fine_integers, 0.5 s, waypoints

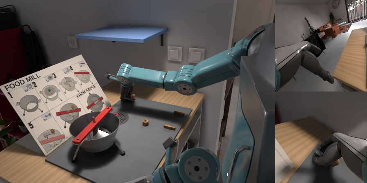R 600 -530 30, 29 -4 -96, -11 -99 1, 32, tips 15 21 124, 21 67 126, 4 69 125. L 373 155 115, 42 -11 -90, -74 -61 -27, 96, tips 15 12 123, 21 -106 124, 4 -106 125. Base. Camera 214 429 550, 28 -86 -43, -96 -28 -6
60046,-53035,2965,30801,-1615,4625,3168,1520,2132,12412,2065,6722,12568,395,6880,12541,37264,15504,11455,-26640,13351,-6597,9600,1514,1192,12311,2122,-10561,12426,406,-10615,12531,0,0,0

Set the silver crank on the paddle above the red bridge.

60046,-53035,2865,30808,-1614,4623,1505,1531,2853,12417,2065,5499,12581,396,5926,12546,37265,15521,11473,-26642,13351,-6599,9600,1513,1192,12312,2123,-10561,12426,406,-10614,12531,2,6,5
